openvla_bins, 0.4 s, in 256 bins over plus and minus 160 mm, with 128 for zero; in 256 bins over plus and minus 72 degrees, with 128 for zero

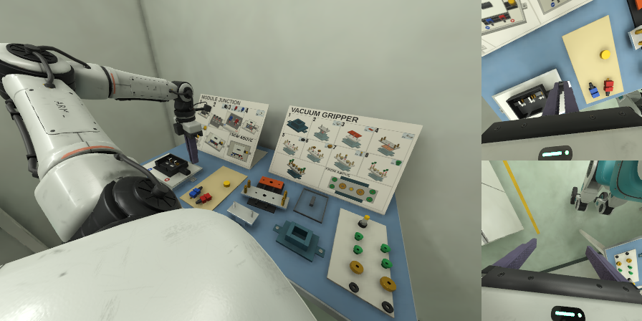R 365 293 -109, 0 84 55, -46 -49 75, 128. L -192 -6 659, 0 84 55, 66 41 -63, 11. Base. Head 63 33. Camera 443, 0 -84 -55

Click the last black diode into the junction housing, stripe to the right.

128 128 128 128 128 128 255 90 119 143 128 193 170 0 128 128 128 128 128
